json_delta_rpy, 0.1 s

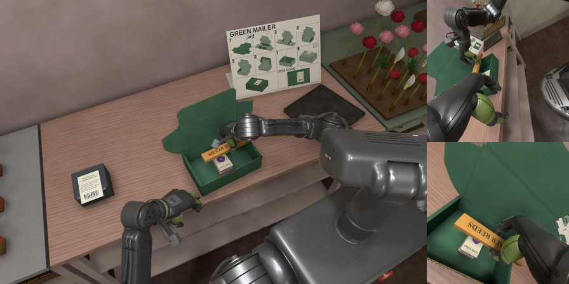R 505 5 939, -1 -2 -100, 100 0 -1, 29, tips 15 25 124, 24 69 125, 7 69 125, -10 43 56, -22 42 51. L 324 250 959, 1 -7 -100, -34 94 -7, 50, tips 15 -14 124, 24 -79 125, 7 -79 125, -10 -41 66, -21 -39 59. Base. Camera -51 309 1806, 55 -24 -80, -47 -88 -6

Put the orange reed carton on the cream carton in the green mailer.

{"right": {"position": {"x": 1.0, "y": 7.6, "z": -13.5}, "grip": 0.15}, "left": {"position": {"x": -0.2, "y": 0.4, "z": -0.1}}}
